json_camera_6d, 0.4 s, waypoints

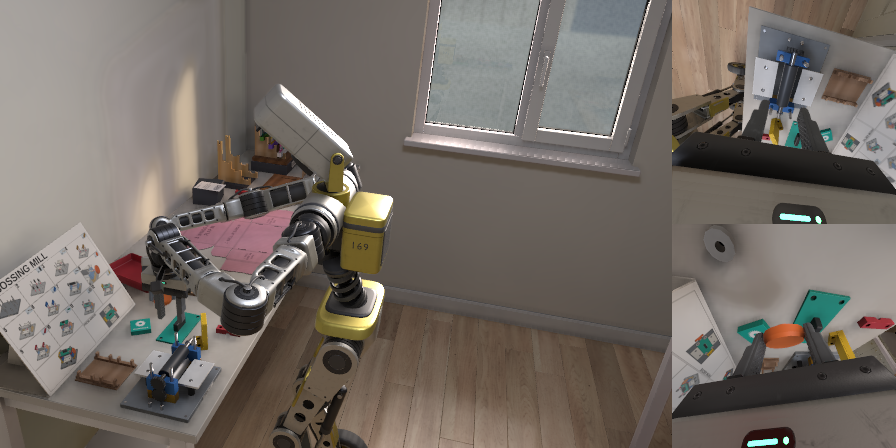R -517 216 1764, 3 100 -2, 98 -3 21, 53. L -395 218 1416, -6 89 45, -97 -15 18, 40. Base. Camera 1072, 6 -90 -44
{"right": {"position": [-0.517, 0.216, 1.764], "rotation": [-0.206, 0.022, 0.978, 0.978, -0.028, 0.207], "gripper": 0.053}, "left": {"position": [-0.395, 0.218, 1.416], "rotation": [-0.234, 0.430, -0.872, -0.971, -0.155, 0.184], "gripper": 0.040}, "base": [0.000, 0.000, 0.000]}

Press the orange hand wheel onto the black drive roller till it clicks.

{"right": {"position": [-0.495, 0.219, 1.743], "rotation": [-0.554, -0.132, 0.822, 0.827, -0.198, 0.526], "gripper": 0.042}, "left": {"position": [-0.395, 0.218, 1.416], "rotation": [-0.234, 0.430, -0.872, -0.971, -0.155, 0.184], "gripper": 0.040}, "base": [0.000, 0.000, 0.000]}
